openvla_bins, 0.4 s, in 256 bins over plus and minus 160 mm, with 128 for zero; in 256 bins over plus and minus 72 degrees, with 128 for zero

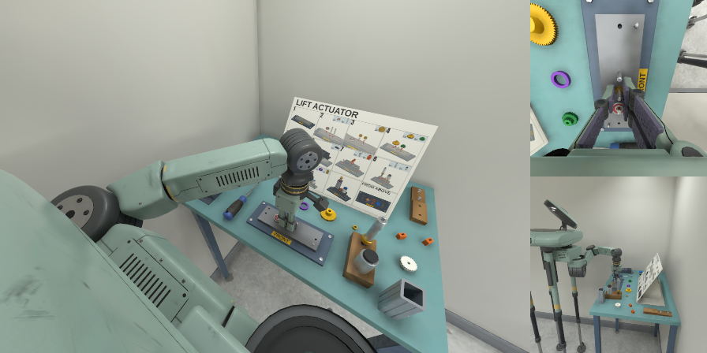R 67 129 514, 0 73 68, -53 58 -62, 11. Base. Camera 487, 0 -73 -68

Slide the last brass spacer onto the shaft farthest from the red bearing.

128 127 127 128 128 128 45 128 128 128
